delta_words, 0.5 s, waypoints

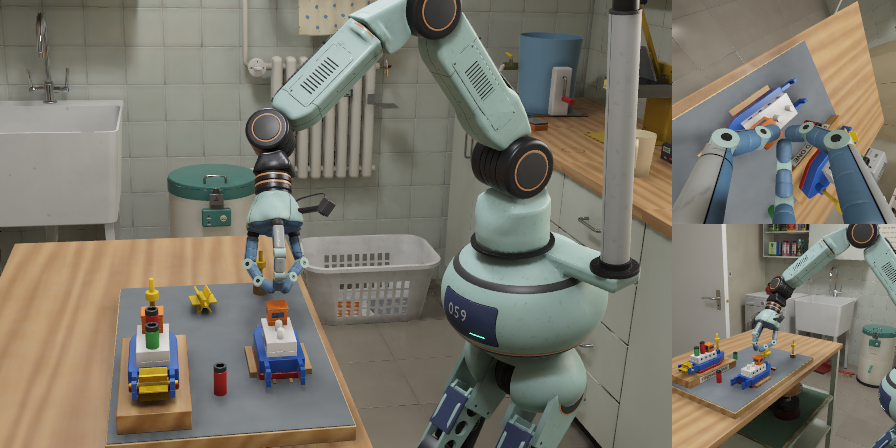R -77 528 1280, 8 82 -57, -77 -30 -56, 7, tips 0 -13 143, 9 5 142, -9 5 143. Base. Camera 676, 1 31 95, 100 -3 0

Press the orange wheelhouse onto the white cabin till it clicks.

R left 2 down 7 away 3 tipaway 22 tipleft 3 open 3t500499504i503502505m497502505
